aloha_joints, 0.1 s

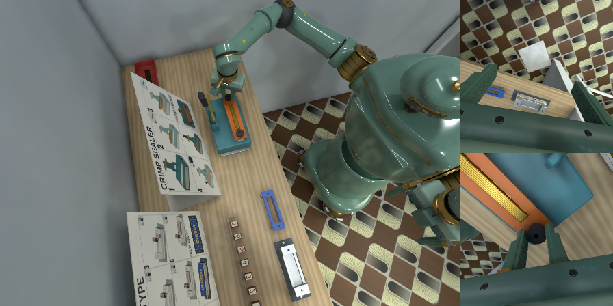R joints 139 57 -107 90 -116 116 -59, 599 -366 99, 0 0 -100, 78 -62 0, 26. L joints 156 55 -78 119 -107 153 -167, 381 239 277, 0 0 -100, 0 100 0, 110. Torso joints 91. Base. Camera 793 144 876, -13 -35 -93, -92 39 -2
[2.719, 0.961, -1.366, 2.072, -1.865, 2.676, -2.914, 1.00, 2.419, 1.001, -1.871, 1.571, -2.016, 2.026, -1.033, 0.24, 0.091, 0.000, 0.000, 0.000]

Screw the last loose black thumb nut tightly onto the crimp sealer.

[2.719, 0.961, -1.366, 2.071, -1.865, 2.676, -2.914, 1.00, 2.376, 1.006, -1.815, 1.575, -2.062, 2.058, -0.535, 0.00, 0.091, 0.000, 0.000, 0.000]
